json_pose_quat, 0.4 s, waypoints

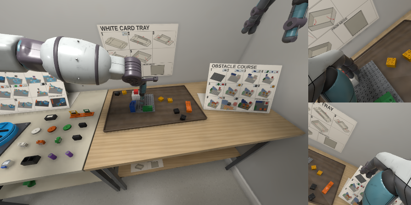R 600 -297 467, 0 0 -100, 100 0 0, 119, tips 21 -14 152, 30 130 154, 6 130 155. L 758 90 104, 0 0 -100, -100 -4 0, 95, tips 21 -3 153, 29 -118 154, 6 -118 154. Base. Head 2 41. Camera 245 2 504, 75 2 -66, 3 -100 0
{"right": {"position": [0.600, -0.297, 0.467], "rotation": [0.000, -0.707, -0.707, 0.000], "gripper": 0.119, "thumb": [0.021, -0.014, 0.152], "index": [0.030, 0.130, 0.154], "middle": [0.006, 0.130, 0.155]}, "left": {"position": [0.758, 0.090, 0.104], "rotation": [0.003, -0.721, 0.693, 0.000], "gripper": 0.095, "thumb": [0.021, -0.003, 0.153], "index": [0.029, -0.118, 0.154], "middle": [0.006, -0.118, 0.154]}, "base": [0.000, 0.000, 0.000], "head": [0.032, 0.720]}

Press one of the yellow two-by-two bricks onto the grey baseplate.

{"right": {"position": [0.601, -0.296, 0.468]}, "left": {"position": [0.791, 0.126, 0.114], "rotation": [0.000, -0.631, 0.776, -0.003], "gripper": 0.063, "thumb": [0.021, -0.020, 0.153], "index": [0.029, -0.101, 0.155], "middle": [0.006, -0.101, 0.154]}}
